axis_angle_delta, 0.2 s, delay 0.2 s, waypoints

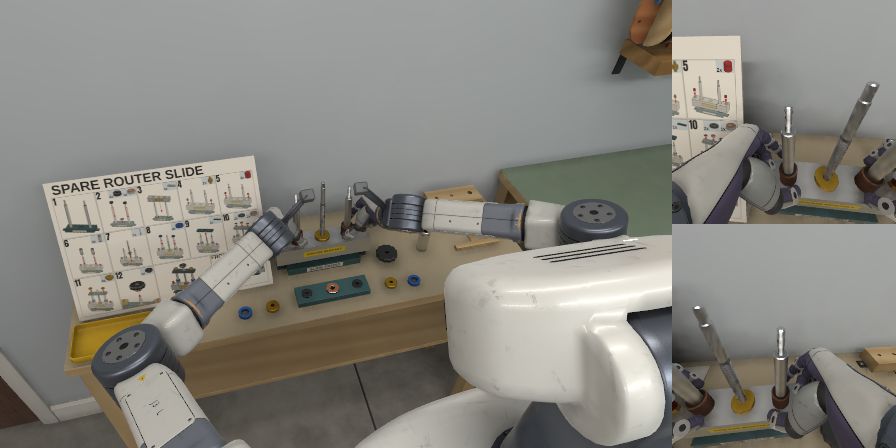R 733 -63 102, 21 52 -83, 92 -39 -1, 26, tips 15 18 124, 15 76 125, 6 43 74, -10 40 66, -21 39 60. L 735 63 103, 21 -52 -83, -93 -38 1, 27, tips 15 -18 124, 15 -76 126, 6 -44 74, -10 -40 66, -21 -39 59. Base. Camera -30 203 890, 69 -21 -70, -26 -96 4

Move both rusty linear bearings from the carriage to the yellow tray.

right position: 0.0 0.0 0.0; rotation: -0.14 -0.85 -0.51 0.2; gripper: 2.1; thumb: 0.0 0.5 0.0; index: 0.0 -0.6 0.0; middle: 0.0 0.0 0.0; little: 0.0 0.0 0.0
left position: 0.0 0.0 0.0; rotation: -0.43 -0.88 -0.19 0.4; gripper: 2.1; thumb: -0.1 -0.6 0.0; index: 0.0 0.7 0.0; middle: 0.0 0.0 -0.1; ring: 0.0 0.0 -0.1; little: -0.1 0.0 0.0
base: 0.0 0.0 0.0
